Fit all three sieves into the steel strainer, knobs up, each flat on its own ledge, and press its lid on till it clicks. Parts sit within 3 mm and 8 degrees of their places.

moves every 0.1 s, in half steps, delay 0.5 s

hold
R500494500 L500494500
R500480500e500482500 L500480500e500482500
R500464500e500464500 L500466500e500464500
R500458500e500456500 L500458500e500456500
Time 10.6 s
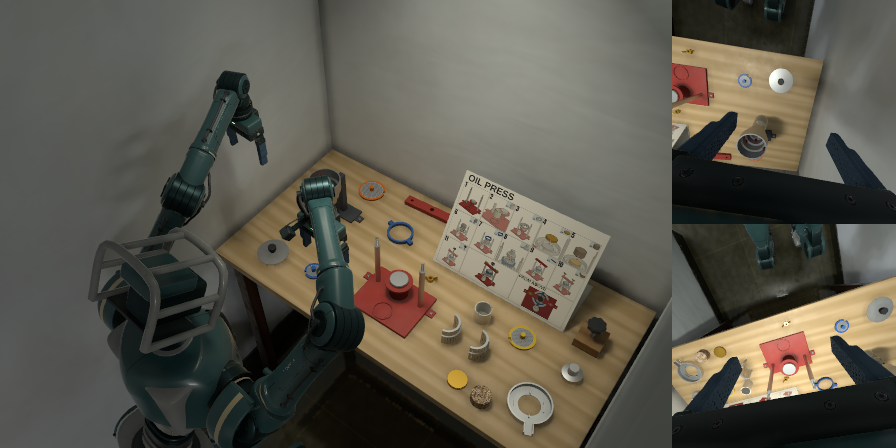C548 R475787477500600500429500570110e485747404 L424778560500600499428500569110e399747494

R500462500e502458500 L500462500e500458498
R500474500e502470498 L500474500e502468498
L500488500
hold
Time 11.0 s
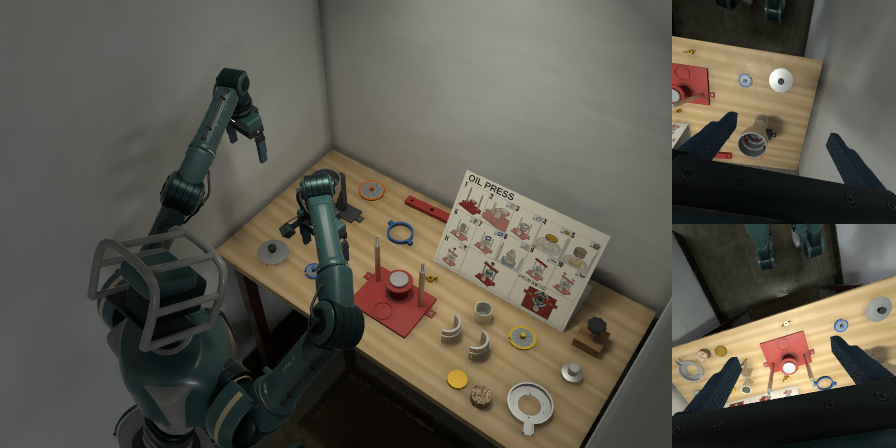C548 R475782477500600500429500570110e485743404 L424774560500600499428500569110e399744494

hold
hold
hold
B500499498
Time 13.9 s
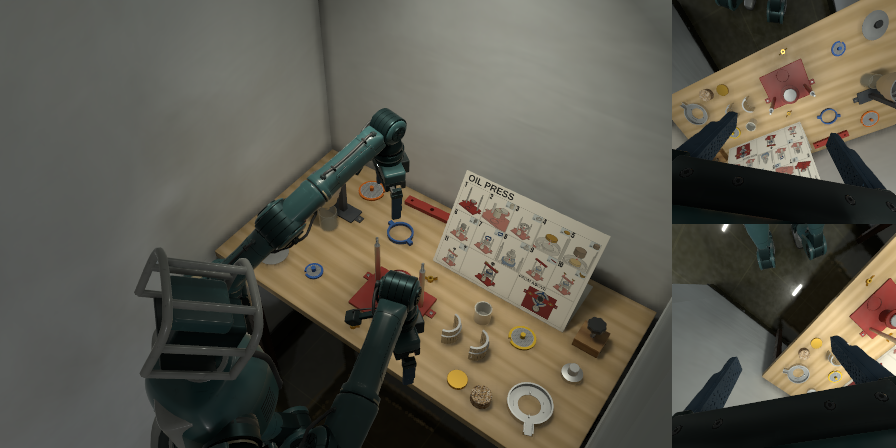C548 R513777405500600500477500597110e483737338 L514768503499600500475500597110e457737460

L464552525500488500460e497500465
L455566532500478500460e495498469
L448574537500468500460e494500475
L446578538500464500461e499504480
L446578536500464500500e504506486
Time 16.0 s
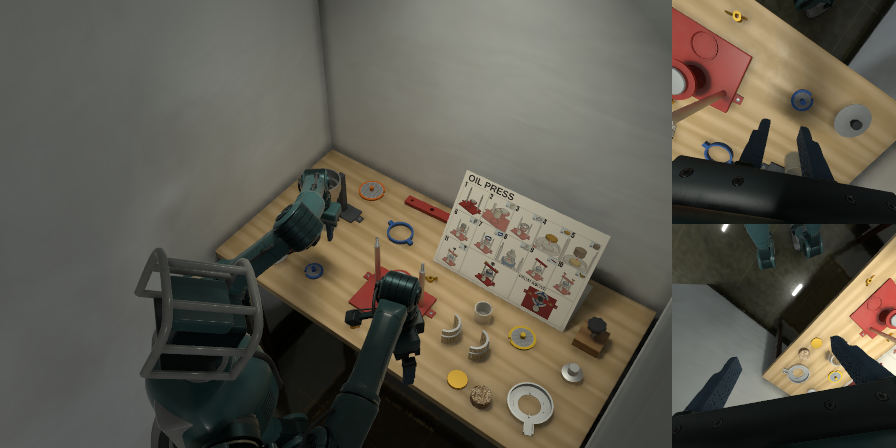C548 R513777405500600500477500597110e483737338 L466838533500600499404500530034e467747469

L500556500
L500534500
hold
L500504500
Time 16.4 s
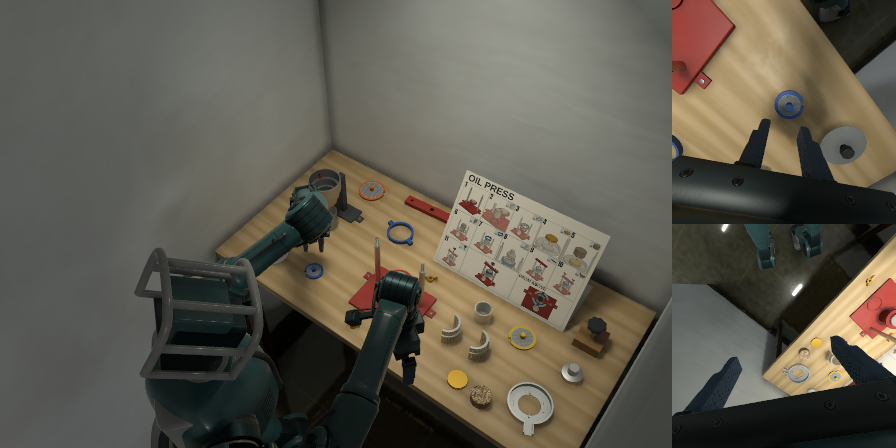C548 R513777405500600500477500597110e483737338 L460859538500600499400500505034e471757482

hold
hold
L498508500
L496516499
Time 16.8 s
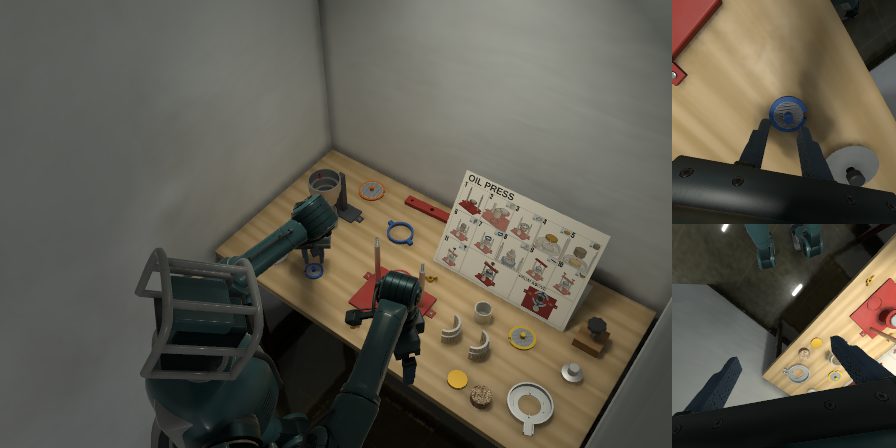C548 R513777405500600500477500597110e483737338 L459869538500600500400500502034e472761486

L494530499
L494538499
L496534499
L498522500
L500510500
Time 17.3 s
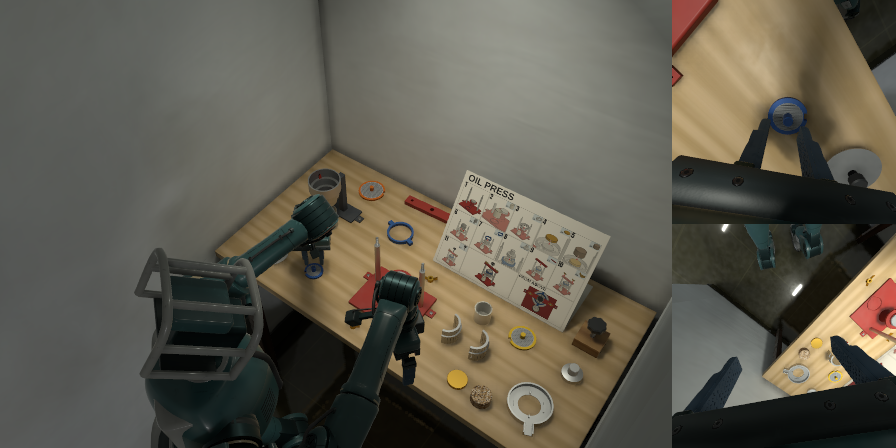C548 R513777405500600500477500597110e483737338 L459871538500600500400500502034e472762487

hold
L500500500
L500500500500498498466
hold
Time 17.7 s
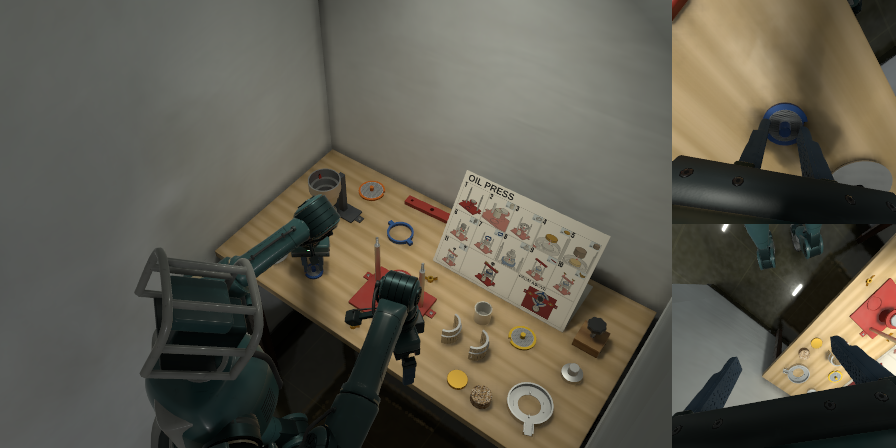C548 R513777405500600500477500597110e483737338 L458878538500600500400500502034e473766490

L500500500500500500500
hold
hold
hold
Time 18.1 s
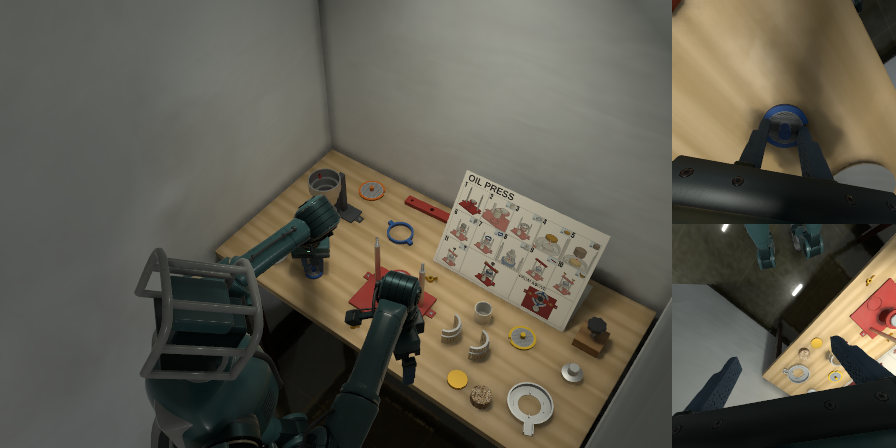C548 R513777405500600500477500597110e483737338 L458878538500600500400500502032e473766490

hold
hold
L500488500
L498474500500502500500e493480491
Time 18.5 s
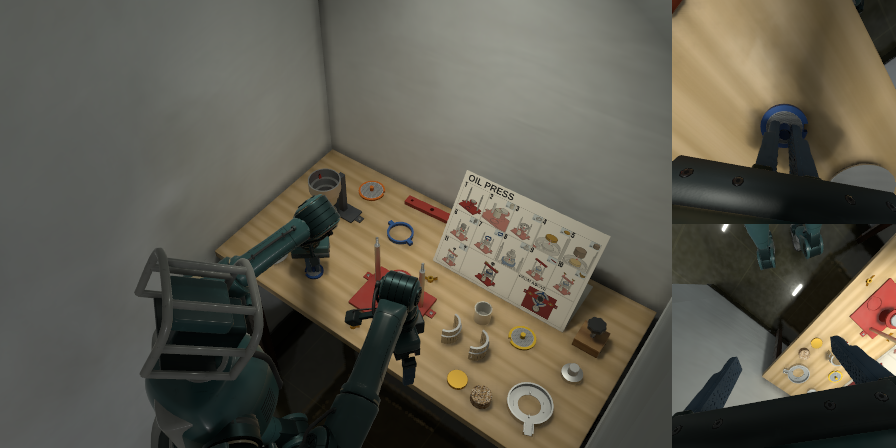C548 R513777405500600500477500597110e483737338 L458878538500600500400500502012e473766490

L498454500500510500500e491466482
L500440500500518500500e488460474
L500444500500528500500e487462476
L500452500500534502500e487468482
L500458500500538502500
L500462500500538500500
